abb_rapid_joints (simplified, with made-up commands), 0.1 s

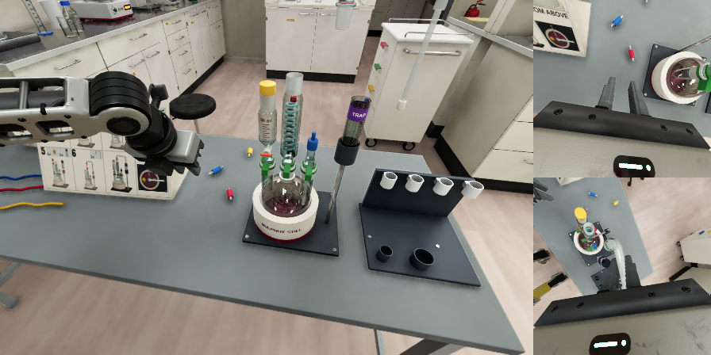R joints 126 22 -85 70 102 -91 -27, 527 -75 517, 46 20 -87, 88 -23 41, 12. L joints 99 60 -101 121 67 -71 64, 471 224 202, 47 -2 -88, -3 -100 0, 24. Torso joints 396. Base. Head 8 42. Camera 123 12 515, 74 10 -67, 14 -99 0
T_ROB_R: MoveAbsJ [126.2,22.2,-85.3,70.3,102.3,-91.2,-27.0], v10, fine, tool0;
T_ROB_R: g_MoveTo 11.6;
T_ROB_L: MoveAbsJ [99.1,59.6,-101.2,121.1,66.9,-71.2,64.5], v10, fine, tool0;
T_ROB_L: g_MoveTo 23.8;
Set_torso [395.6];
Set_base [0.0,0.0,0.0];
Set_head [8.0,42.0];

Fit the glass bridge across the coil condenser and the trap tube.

T_ROB_R: MoveAbsJ [126.8,14.8,-82.3,59.5,104.0,-93.3,-36.7], v500, fine, tool0;
T_ROB_R: g_MoveTo 0.3;
T_ROB_L: MoveAbsJ [99.1,59.6,-101.2,121.1,66.9,-71.2,64.4], v10, fine, tool0;
Set_base [0.1,0.0,0.0];
Set_head [7.9,42.0];
